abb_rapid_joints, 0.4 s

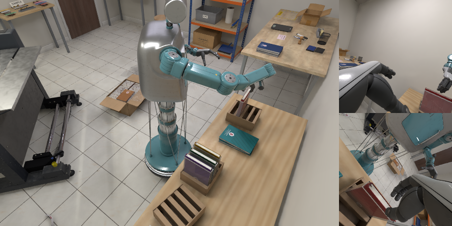R joints 76 19 -73 54 106 -87 -120, 529 -98 255, 27 20 -94, -80 59 -10, 28, tips 15 25 124, 23 68 125, 6 68 125. L joints -40 32 8 138 60 -12 28, 336 207 293, 47 -78 -41, -88 -35 -33, 96, tips 15 12 123, 21 -106 124, 4 -106 125. Torso joints 442. Base. Camera 50 -1170 1093, -2 72 -70, 100 1 -2
T_ROB_R: MoveAbsJ [75.7,19.2,-72.9,54.0,105.9,-86.9,-119.7], vmax, fine, tool0;
T_ROB_R: g_MoveTo 28.0;
T_ROB_R: Set_thumb [15.1,25.3,124.3];
T_ROB_R: Set_index [23.2,68.5,125.1];
T_ROB_R: Set_middle [6.3,68.1,124.7];
T_ROB_L: MoveAbsJ [-40.2,32.4,8.2,137.9,59.7,-11.7,28.2], vmax, fine, tool0;
T_ROB_L: g_MoveTo 96.0;
T_ROB_L: Set_thumb [15.2,11.9,123.1];
T_ROB_L: Set_index [21.2,-105.6,124.3];
T_ROB_L: Set_middle [4.1,-106.2,125.3];
Set_torso [442.1];
Set_base [0.0,0.0,0.0];

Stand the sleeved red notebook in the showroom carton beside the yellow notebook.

T_ROB_R: MoveAbsJ [72.7,17.2,-72.8,49.4,104.7,-85.2,-123.9], vmax, fine, tool0;
T_ROB_R: g_MoveTo 28.3;
T_ROB_R: Set_thumb [15.3,25.6,124.3];
T_ROB_R: Set_index [23.2,68.0,125.0];
T_ROB_R: Set_middle [6.3,68.2,124.7];
